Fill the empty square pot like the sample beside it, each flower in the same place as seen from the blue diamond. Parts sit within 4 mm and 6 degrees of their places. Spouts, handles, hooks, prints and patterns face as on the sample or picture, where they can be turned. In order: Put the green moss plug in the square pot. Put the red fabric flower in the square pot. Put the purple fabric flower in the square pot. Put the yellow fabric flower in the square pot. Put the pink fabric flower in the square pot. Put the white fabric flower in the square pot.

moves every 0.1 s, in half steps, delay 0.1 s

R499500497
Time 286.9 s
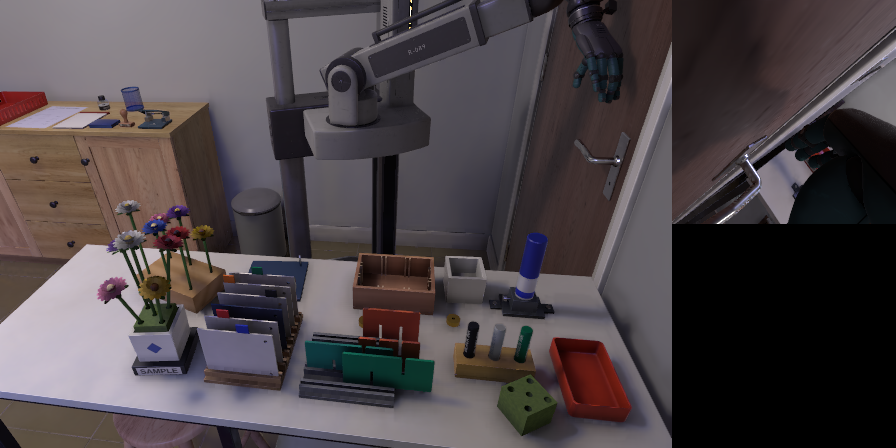C532 R636579499500600500521500402093t515490622i521603619m504605623r487605619l472601598e605538533

hold
Ri501500500r500493502l500498501
Ri502500500m501500500r500464501l501481507
Rm502500500r501442485l504457503
Rm502500500r503440464l509440482
Ri501500500r504463462l509453467
Rr503485473
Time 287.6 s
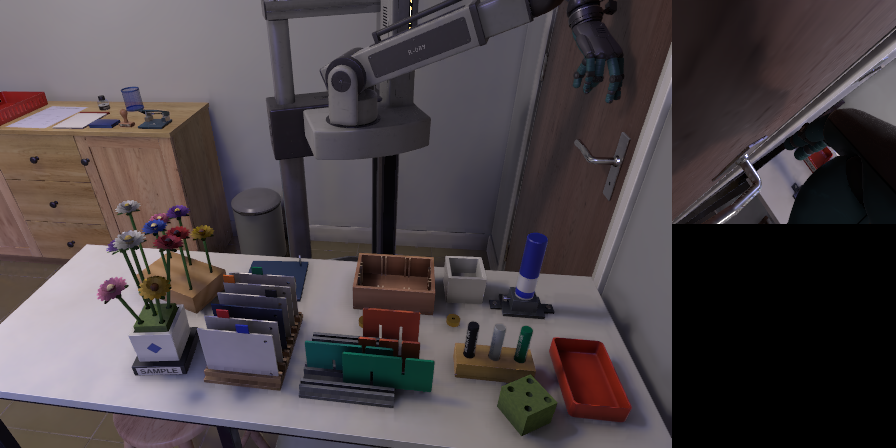C532 R636579499500600500521500402093t515490622i523603619m506605623r489546606l475557602e605538533

Rl502495488
Rr500499495l502498494
R492498486t500504500i500497501m500496500r500500497
R482498470t500507500i500494502m500493500
R471500445500498500500t500510500i500491503m500490500
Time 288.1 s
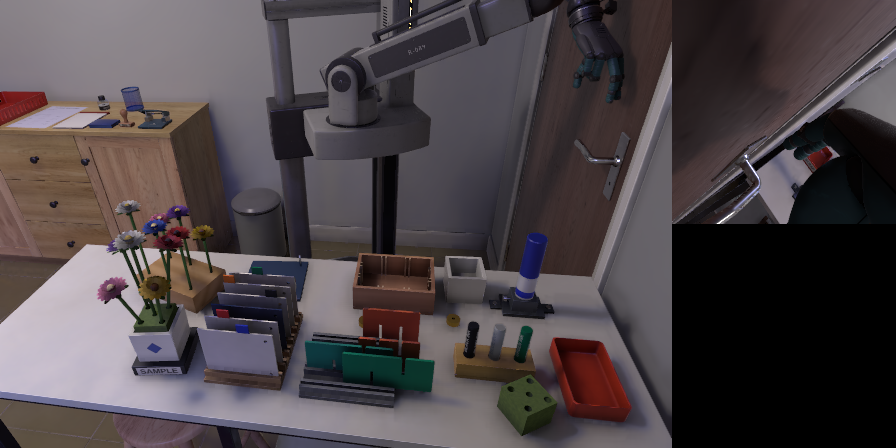C532 R636579498500600500521500402093t515491622i524603619m506604623r491532579l481532572e605538532

R460500423t500511500i500492502m500489500
R454502410500498500500t500505500i500496501m500495500
R450502404500496500500t500504500i500496501m500496500
R449506403t500499500i500496501m500499500
R449512403498498499500t500508500i500493501m500495500r500499498l501500499
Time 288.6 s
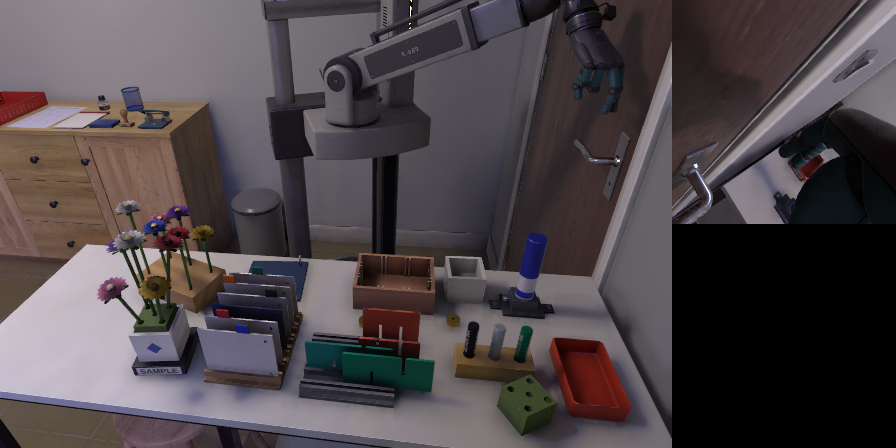C532 R626579478500600501523501403074t515503622i524593622m506592623r491532578l482532571e596538515

R449518403498496499500t499500500i500499500m500499500r500499500l500501500
R449522403t500504500i500498500m500497500
R449526406500498500500t500499500i500502500m500501500l500500501
R451532407500496500500t500499500
R453536408
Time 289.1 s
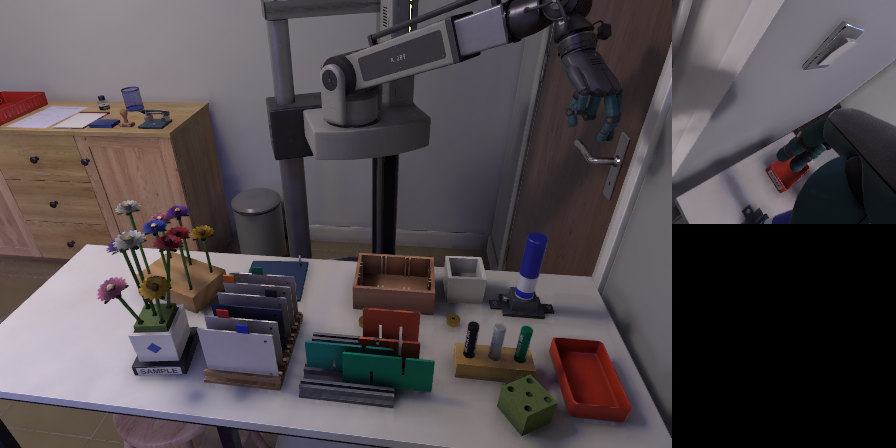C532 R612584452500600501526501403066t515507622i524588623m506589623r492531579l481533570e584542493

R453540408497498501500r500500499
R454544410497498501500
R454548413500496500500
R454550413500496500500
R453550412
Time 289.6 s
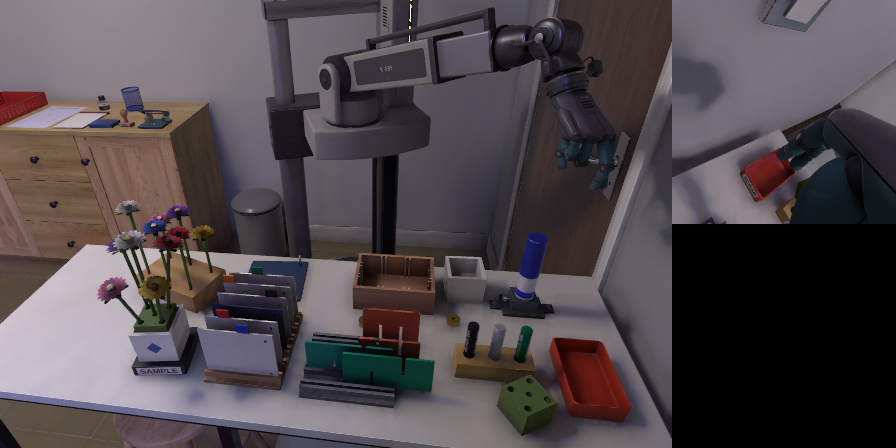C532 R600596428500600501530501404069t515505622i524590623m506590623r492531578l481532571e574551472

R454548413498498499500
R454548413498496499500
R456548414
R454548413499498502500
R454548413499496502500
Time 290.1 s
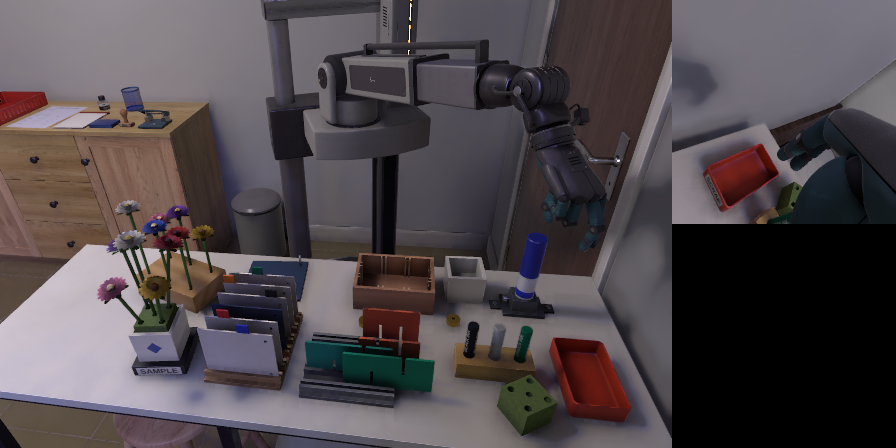C532 R588609404501600501532500405069t515505622i524590623m506590623r492531578l481532571e564562450

R454548413498496499500
R454548413498498499500
R453548412500498500500
R454548413500496500500
R455548416
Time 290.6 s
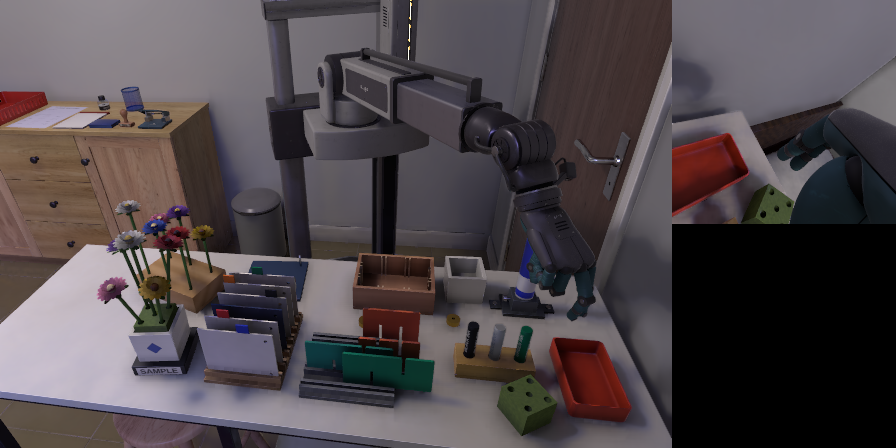C532 R575622380500600501535501406069t515505622i524590623m506590623r492531578l481532571e554573428

R461554426497498501500
R468568441
R481564464
R490550485
R497528498
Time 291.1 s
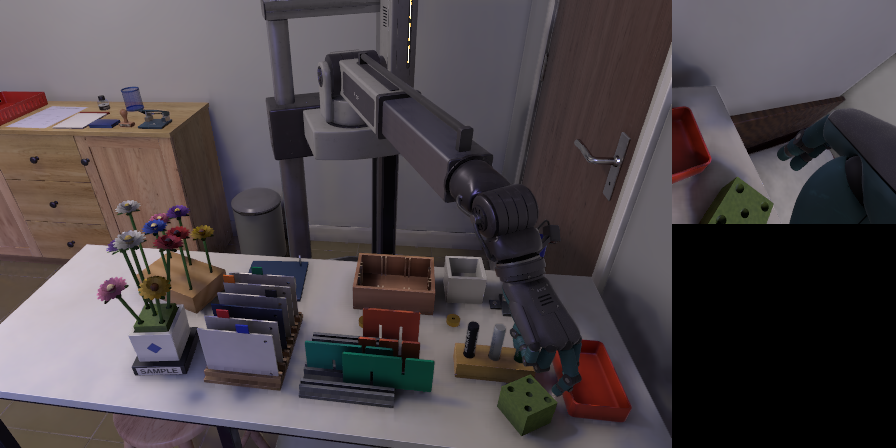C532 R566639363500600500537501407069t515505622i524590623m506590623r492531578l481532571e546587410

R500512500
hold
hold
hold
hold
R497516501t500502500i500499500m500498500
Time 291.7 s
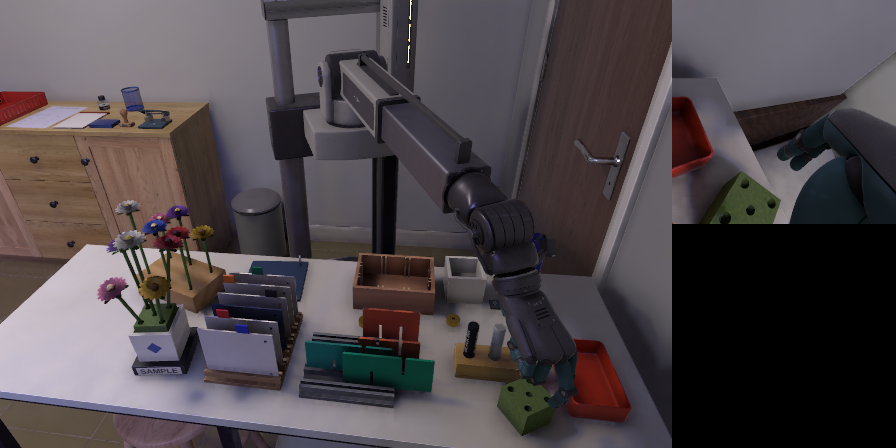C532 R566643362500600500537500407069t515505622i524590623m506590623r492531578l481532571e546591410

R497534501t500504500i499500500
R497544501t501511500i500496501m500495500r500500497l501500498
R500548500t500502500i500498500m500499500r500500499l501500500
R500540500t500497500i500499500r500500501
R498532499i500501500r500500501
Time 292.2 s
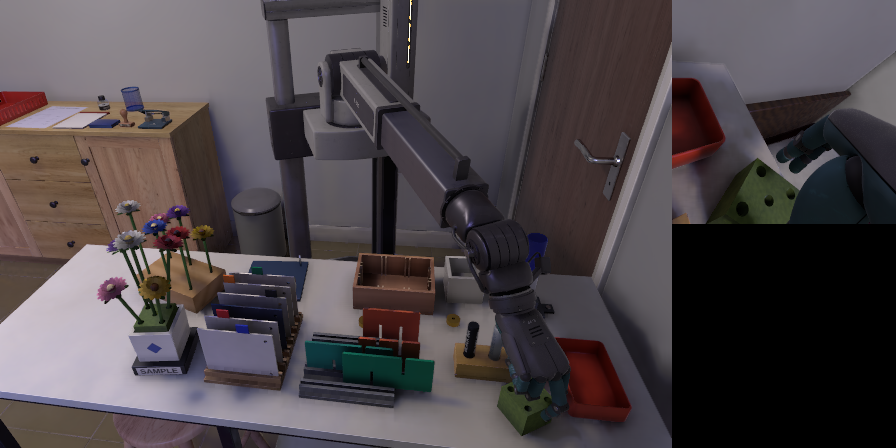C532 R566651362500600500537500407059t515512622i524587623m506586623r492531577l482532569e546598410

R498516499
hold
hold
Rt500504500m500497500
R498500499t500506500i500498500m500495500
Rm500495500
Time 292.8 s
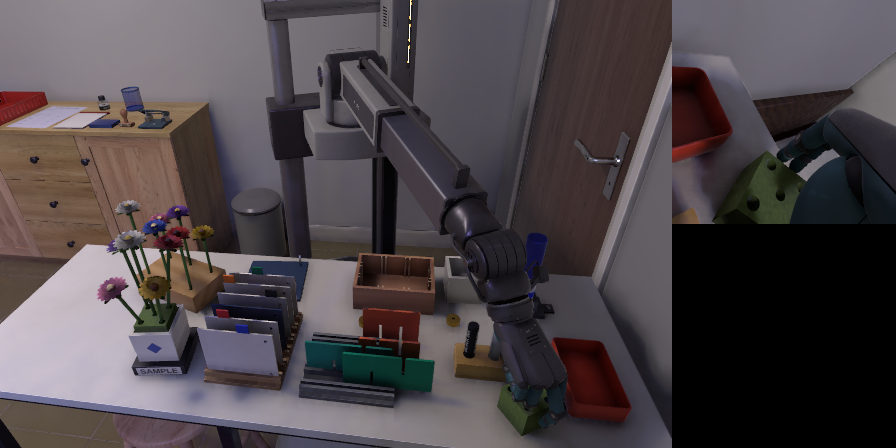C532 R566656362500600500537500407063t515509622i524587623m506586623r492531578l482532570e546602410

Ri500497500m500495500
Ri500497500m500495500
Rt500497500i500497500m501500500
Ri500497500m500501500
Ri500497500
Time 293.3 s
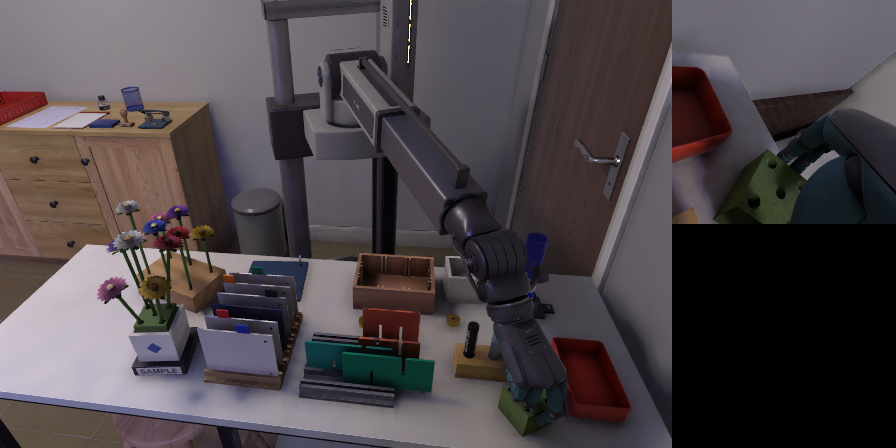C532 R566656362500600500537500407057t515510622i523583623m506582623r492531578l482532570e546602410

Ri500497500
Ri500497500
Ri500497500
Ri500497500
Rt500505500i500501500m500498500
Rt500512499i500498500m500494499r500500497l501500498
Rt501519497i499494499m500491498r500499496l501499496
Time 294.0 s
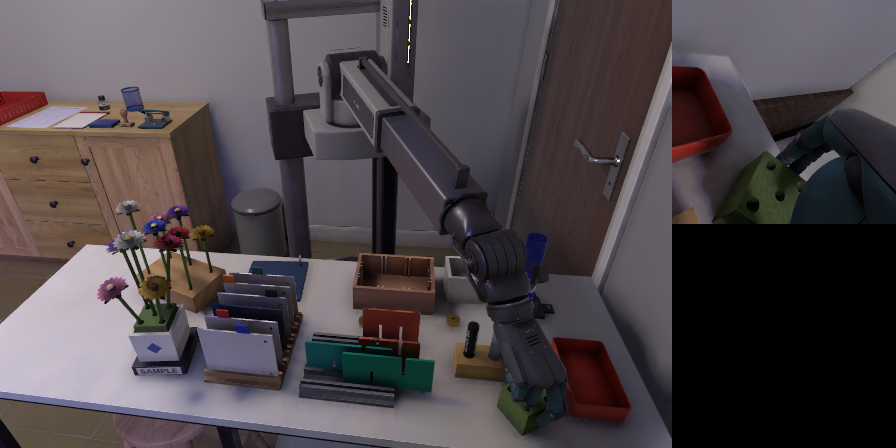C532 R566656362500600500537500407056t515509622i524579623m506582623r492531578l482532570e546602410

Rt501519497i499490499m500491498r500499496l502499496
R500492500i499488499m500490498r500499496l502499496
R500476500t501518497m500489498r500499496l502500496
R498458499r500499496l501499496
R498442499t501519496m500490498r500499496l501499496
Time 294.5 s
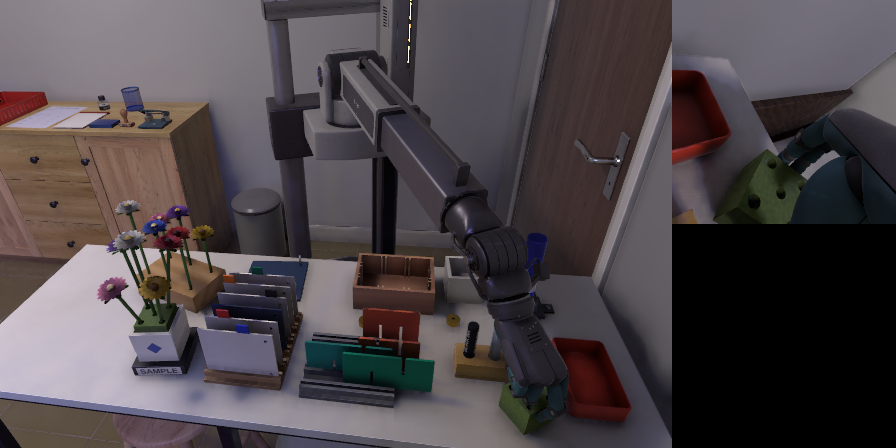C532 R566653362500600500537500407052t515512622i523579623m506580623r492530573l484531564e546600410

R497430501i499490499m500491498r500499496l500500497
R498416499r500499496
R498414499r500499496l500501498
R500420500
R500436500i499489499m500490498r500500496l500501498
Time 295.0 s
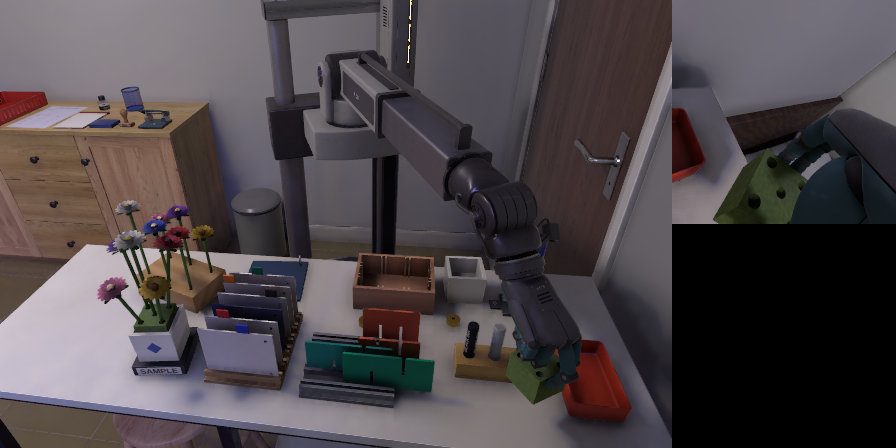C532 R566634362500600500537500407051t515513622i523580623m506580623r492528568l483530559e546583411

R498454499
R498474499
hold
Rr500501498
R498500499
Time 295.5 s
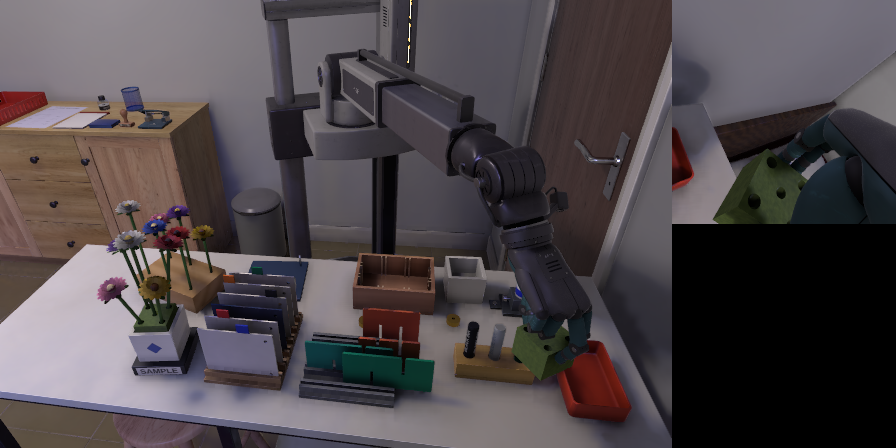C532 R566623362500600500537500407051t515513622i523580623m506580623r492528565l483531557e546573411

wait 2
B499500500
B490500500
B475500500
B462500500
B458500500
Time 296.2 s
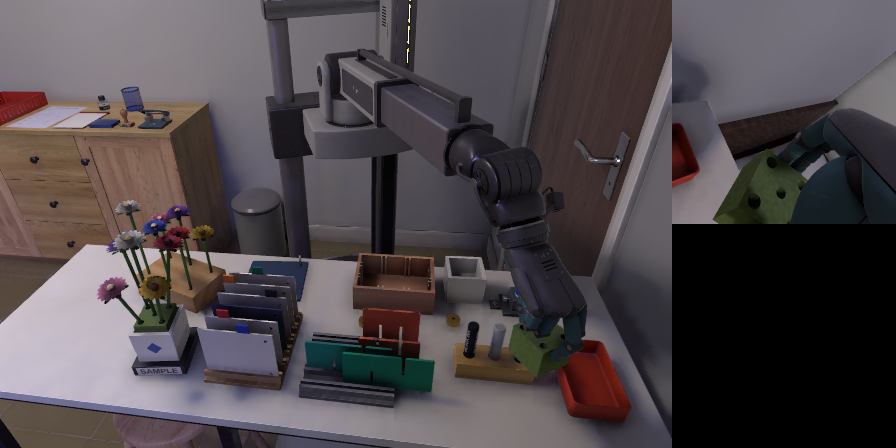C532 R565624366500600501537501407051t515513622i523580623m506580623r492529564l483531556e545573415

B463500500
B477500500
hold
hold
hold
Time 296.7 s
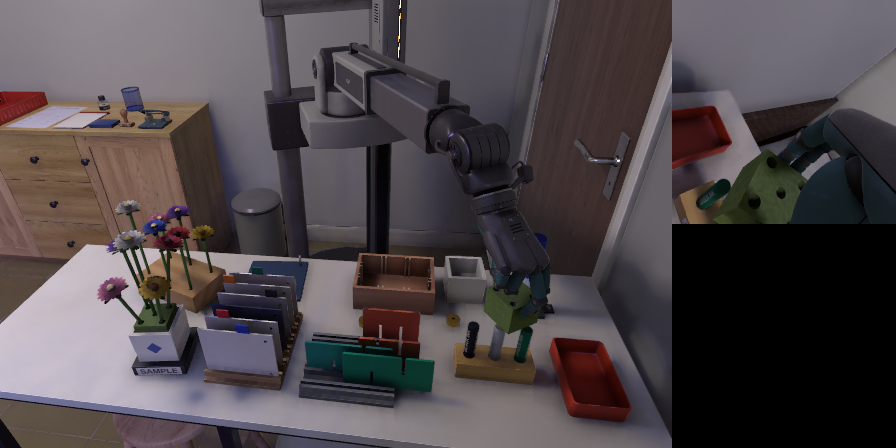C532 R561622383500600500537500407051t515513622i523580623m506580623r492529564l483531556e542574430

hold
hold
hold
hold
R497500519500506500500
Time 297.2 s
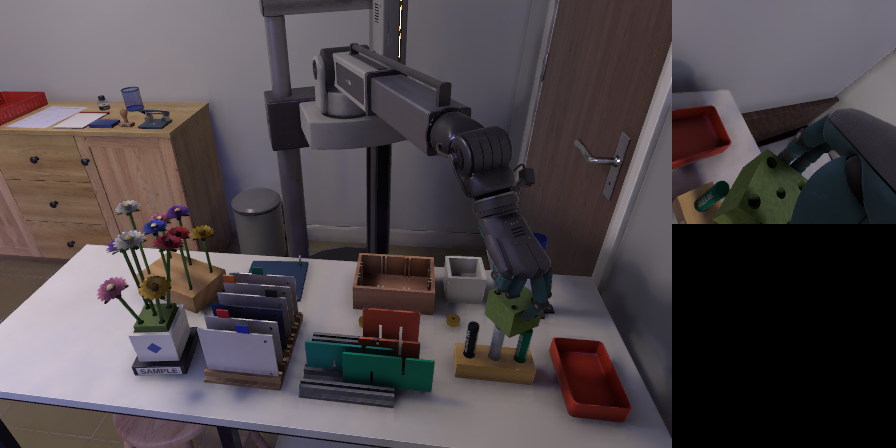C532 R562623382500600500537500407051t515513622i523580623m506580623r492529564l483531556e542573430

R496500541500512500500
R494498568500518500500
R494498590500522500500
R492500601500526500500
R492500605502528501500
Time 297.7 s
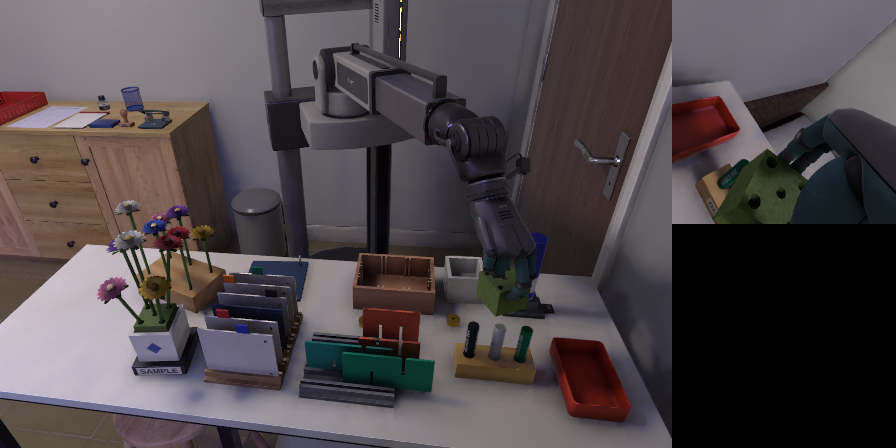C532 R561623396500600500525500403051t515513622i523580623m506580623r492529564l483531556e543574446

R493500608502528501500
R494502606502528501500
R493506604502528501500
R493514595503528499500
R494534572503520499500
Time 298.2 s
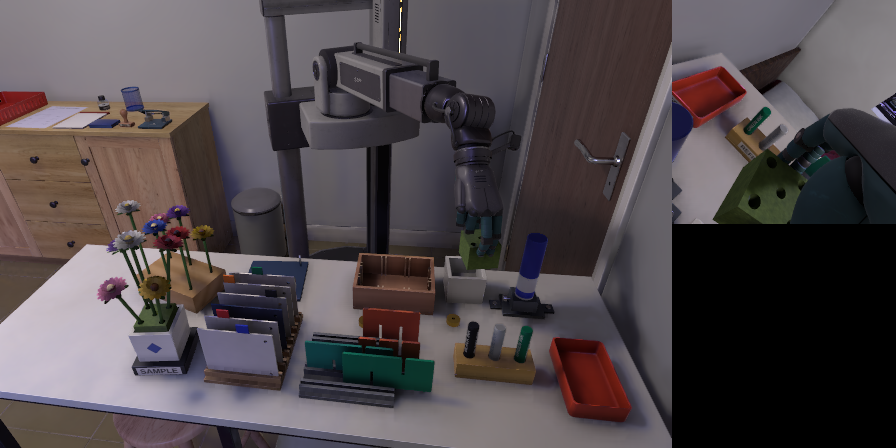C532 R559623422500600499501499400051t515513622i523580623m506580623r492529564l483531556e546574476

R495550545502512501500
R497550521
R499542506
R500522500
R498508499
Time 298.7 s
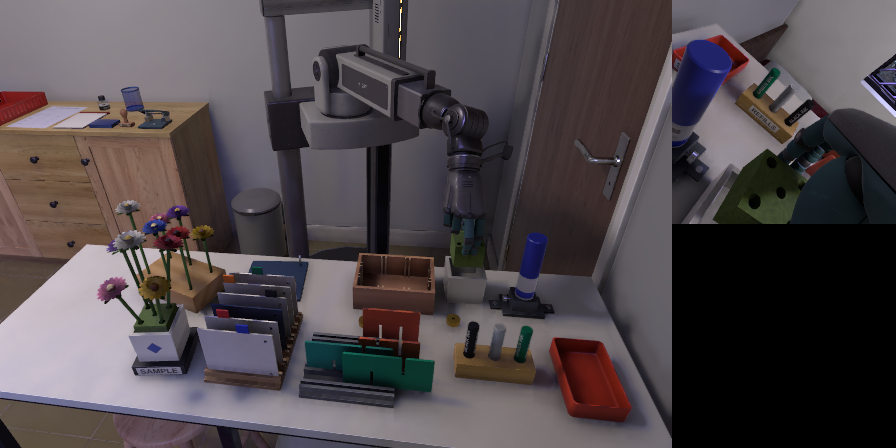C532 R558634437500600500488500401051t515513622i523580623m506580623r492529564l483531556e548583487

hold
hold
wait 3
R497498496
hold
hold
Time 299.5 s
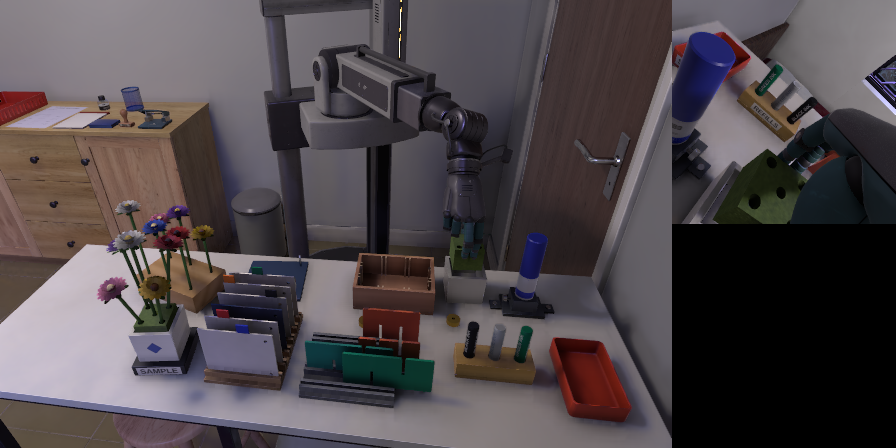C532 R558635437500600500488500401051t515513622i523580623m506580623r492529564l483531556e548584487

hold
R503512499500502500500
R506520501501504503500
R504520500
R500518500500502500500t502518496i500489499m499490498
R498520499
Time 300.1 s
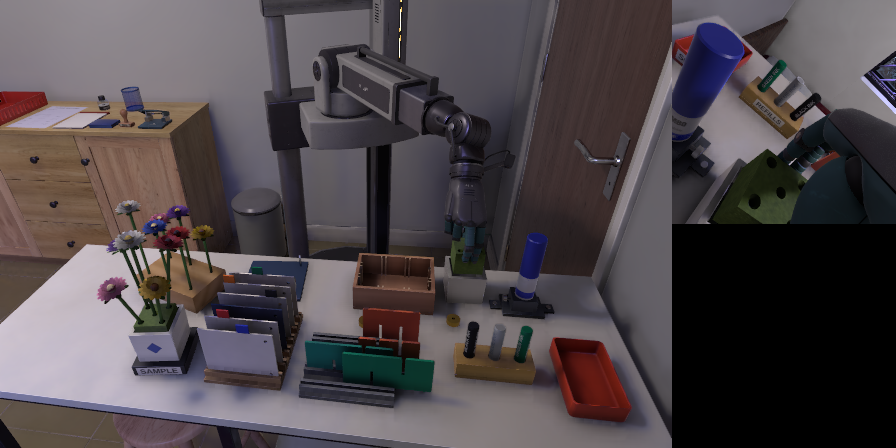C532 R559638437498600501486500401051t515513622i523580623m506580623r492529564l483531556e549586487

R498520499
R499526497
R499532497
R498528499
R498518499
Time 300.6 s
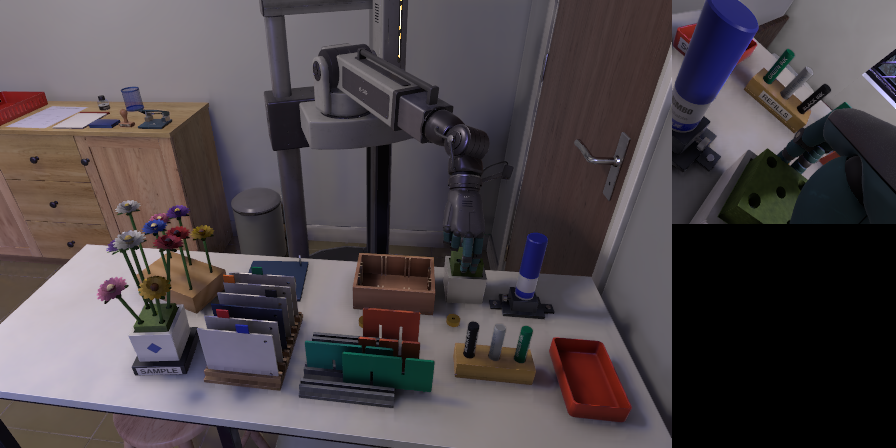C532 R559644437499600500486500401051t516513622i524580623m506580623r492529564l483531556e549592487

R501510498
R501504498
hold
R498502499
Rt501514498i499491500m500492499
Rt500505500i500497500m500497500
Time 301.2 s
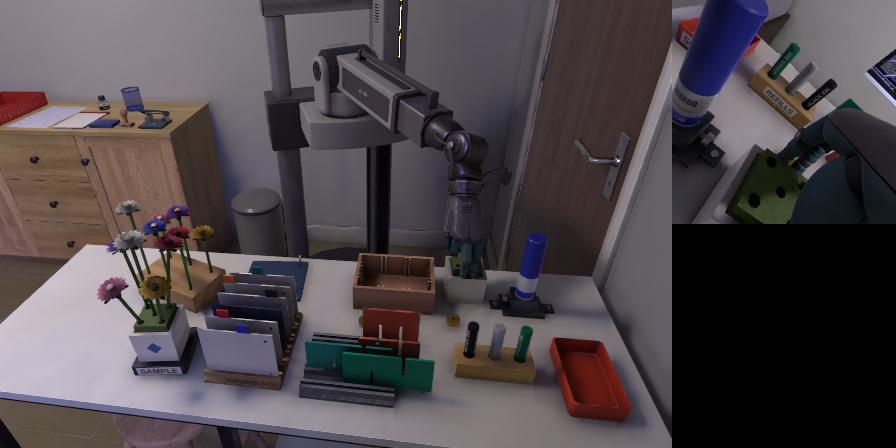C532 R559647437499600500486500401051t516513622i524580623m506580623r492529564l483531556e549594487

Rt500499500i500500499m500500499r500500501
Ri500501500m500500499r500500501
Rt500499500m500501500r500500499
Rt500499500r500500499
Rt500496500i500502500m500502500
Rt500495500i500506500m500505500r500500503l500499504
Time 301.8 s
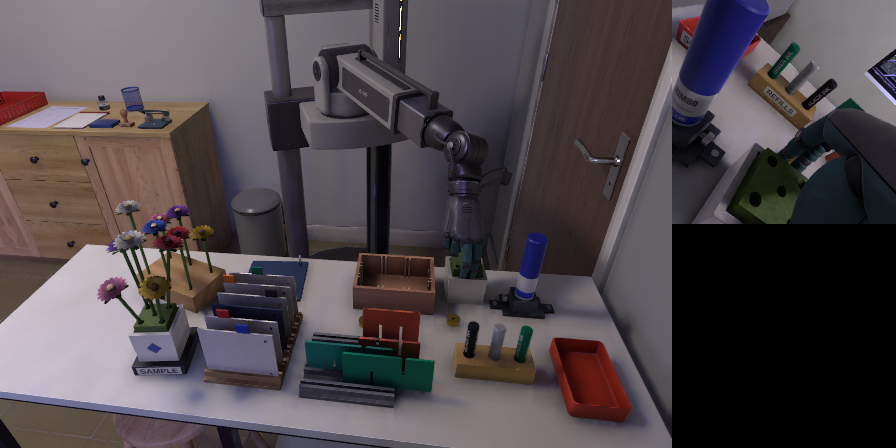C532 R559647437499600500486500401056t516512622i524583623m506583623r493529564l483531557e549594487

Rt500497500m500505500r499501506l500500504
Ri500502500m500503500l499501507
R498498499l500500504
R499488497m500499500r500501503l500501508
R497478496r500501503
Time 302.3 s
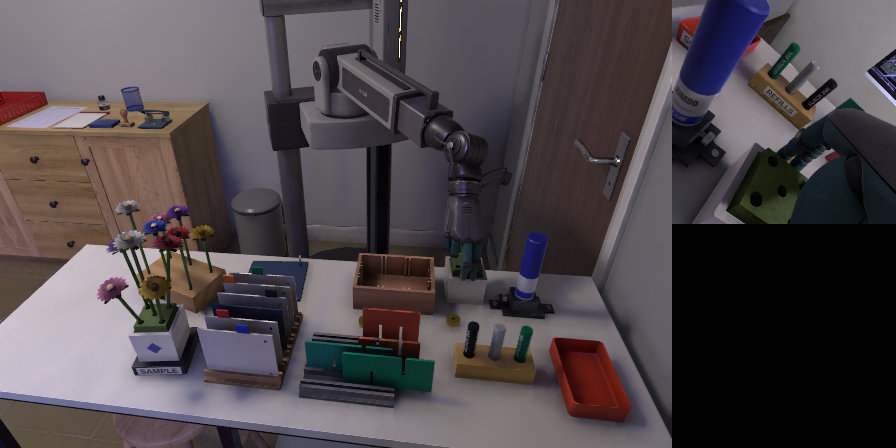C532 R559647437499600500486500401065t515508622i524587623m506588623r492530571l482531563e549594487

R497478498499500497500r500501503l500501506
R497482498r499501503
R497490496r499500502
Rr500500502
hold
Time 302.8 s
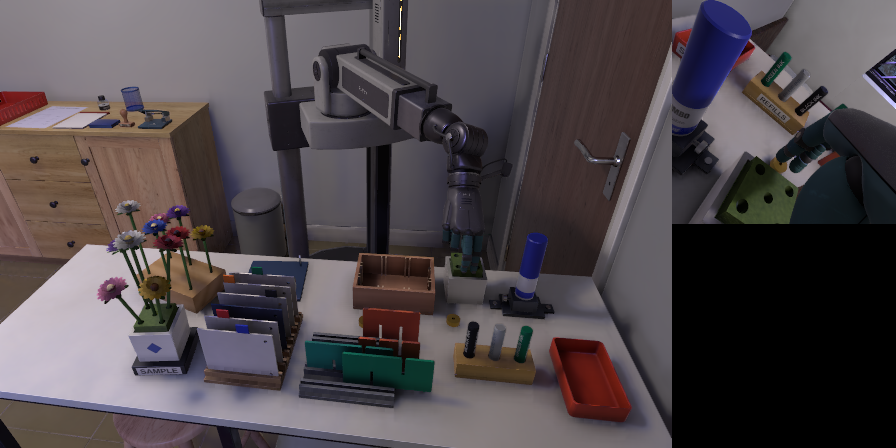C532 R559642437500600500486500401064t515508622i524587623m506587623r491531577l482532570e548590487

Rr500500501l501501501
Rt500502500i500498500m500498500
Rt500506500i500495500m500495500
Rt500509500i500492500m500492500
Rt499511500i500490500m500490500
Ri500495500m500495500
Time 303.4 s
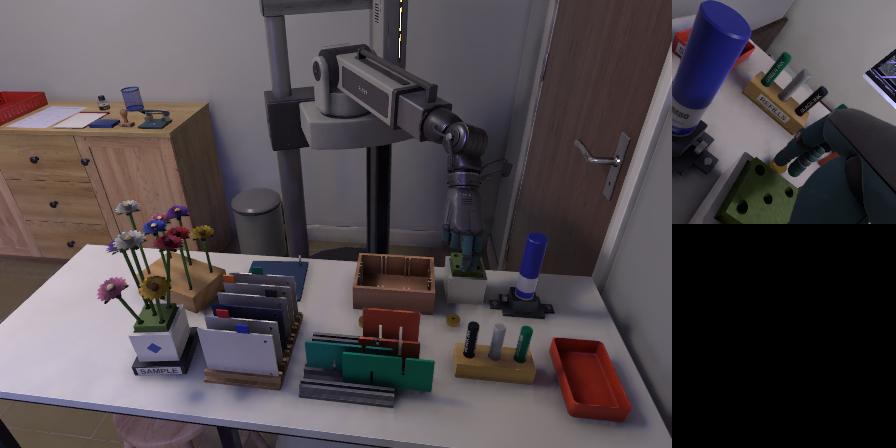C532 R559642437500600500486500401051t516514622i524580623m506580623r491531578l482532570e548590487

Ri500495500m500495500
Rt500498500r500500499
Rt500494500i500499500m500499500
Rt500497500i500499500m500499500
Rt500503500
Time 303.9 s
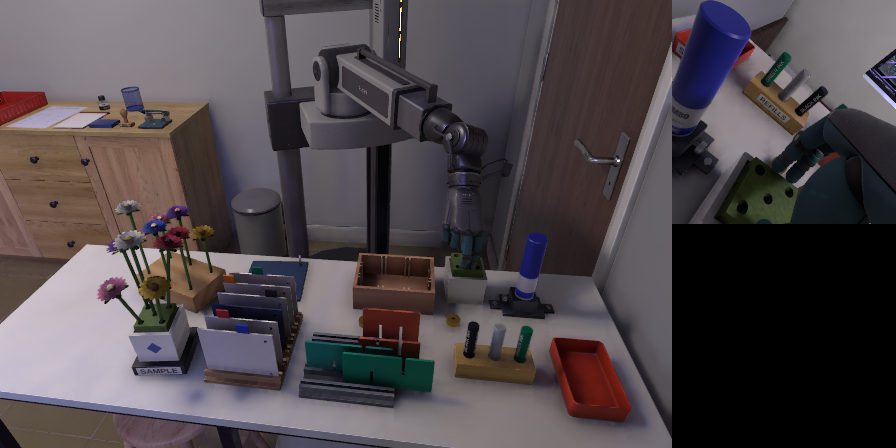C532 R559642437500600500486500401043t515516622i524574623m506574623r491532578l482532570e548590487

Rt501508499i499497500m500497500l501500500
R498504499t500502500i499500500m501500500l500500501
R498510499t500501500i500501500
R499512497
R501512498m500501500l501500500
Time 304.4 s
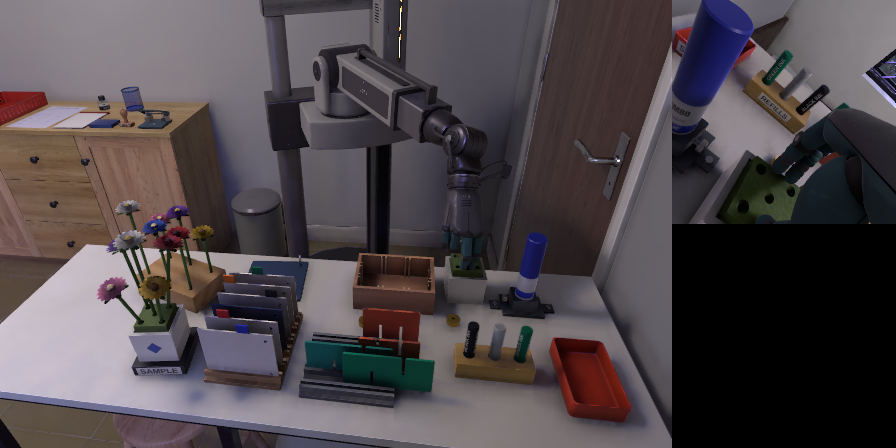C532 R558643437500600500486500401037t515521622i523573623m507573623r491532578l482532571e548591487

R500512500
R498514499
R499516497
hold
hold
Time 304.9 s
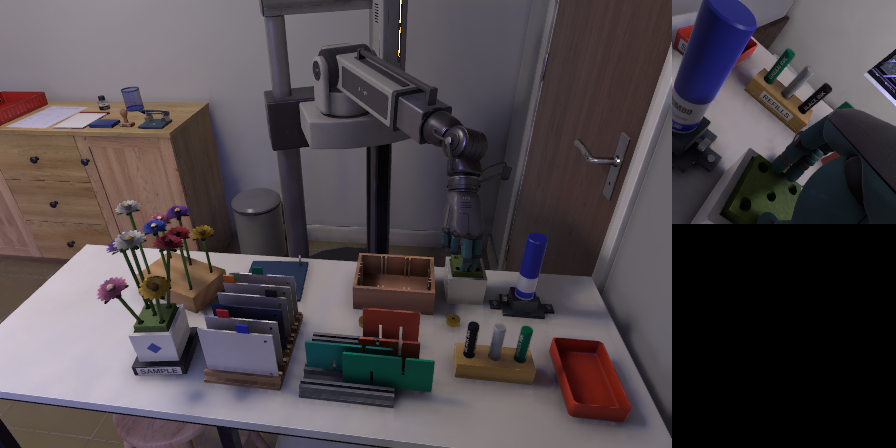C532 R559644437500600500486500401037t515523621i524574623m507576623r491532578l482532570e549592486

R498514499t501496502m499497500
hold
Rt501494502m499495499
Rt501493502i500499500m500494499
R499516502t500491502m500493499
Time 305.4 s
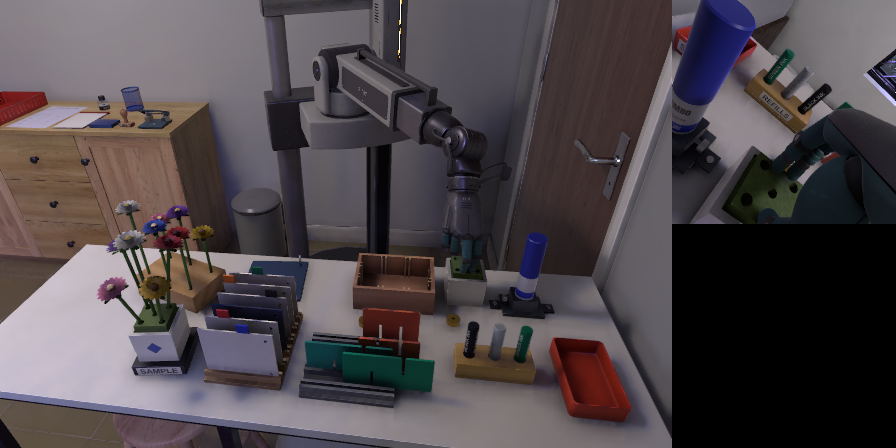C532 R559644436500600500486500401035t515525621i524574623m506578623r491532578l482532570e548592486

R499518502
R499520502t499490503m500492499
R500522500t499490503
Rt499489503m501491498
Rt499488503
Rm501491498
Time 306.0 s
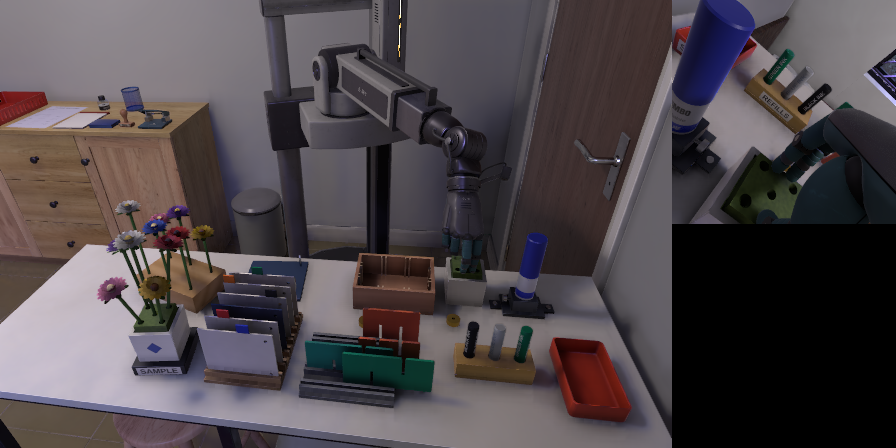C532 R559644436501600500486500401035t516524621i524574623m506576624r491532578l482532570e548592486

Rt498488503
R501516503t498484502i500504500m500494498
R501498503t498479502i500509500m500498498
R487480502t498475501i500510500m500504499
R462460499t500488500m500510501
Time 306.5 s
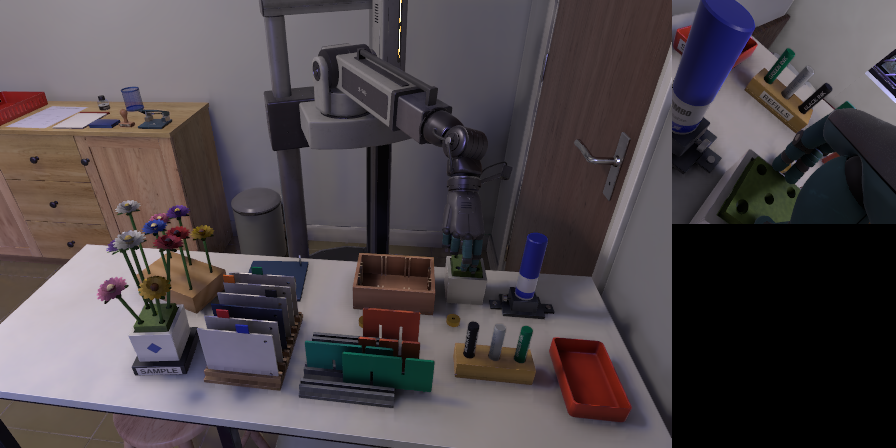C532 R559644436501600501485501401046t515514623i524578623m507572622r491532578l482532570e549591486

R432456499t501504499m500509501
R411466496t501510499m500506501
R399478497
R397482496
R397482496
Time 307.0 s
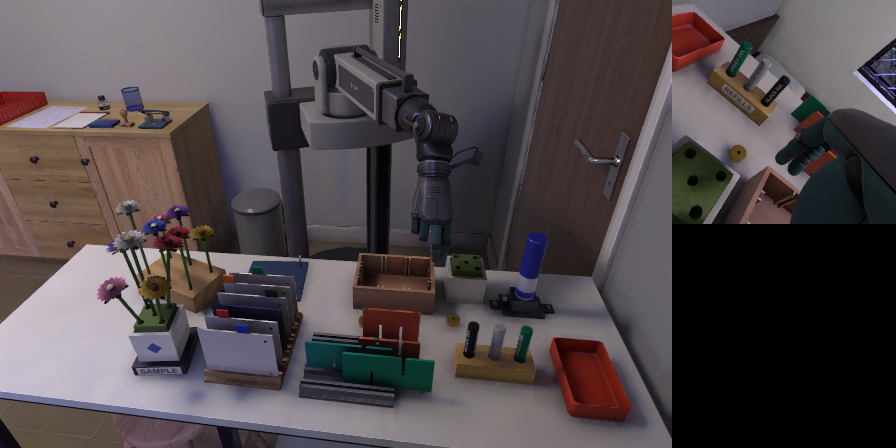C532 R540635436500600500486500401059t515509622i524584623m507583623r491532578l482532570e533584488

R397482496t500501500
R396482497
R396482497
R397482496
R397482496
